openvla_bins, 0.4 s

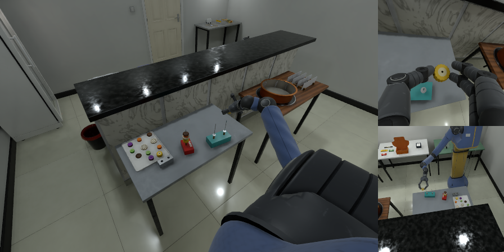R 275 -115 1168, -14 3 99, 89 -42 14, 35, tips 0 -26 175, 15 33 178, -15 29 178. Base. Head -38 42. Camera 956, 0 -74 -67

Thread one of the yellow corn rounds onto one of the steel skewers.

121 145 117 128 128 128 34 128 128 128 128 128 128 128 128 128 128 128 128 128 128
